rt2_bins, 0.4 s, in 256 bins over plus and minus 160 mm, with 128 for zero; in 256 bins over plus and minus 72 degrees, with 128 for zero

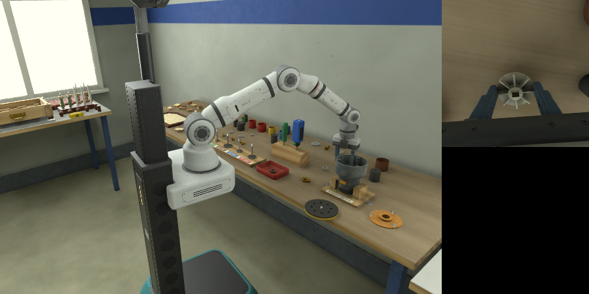R 720 -176 812, 0 0 -100, 39 -92 0, 57. Base. Camera -442 -1105 1484, 44 81 -39, 87 -49 -4

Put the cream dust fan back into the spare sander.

0 126 126 132 128 128 128 147 128 128 128
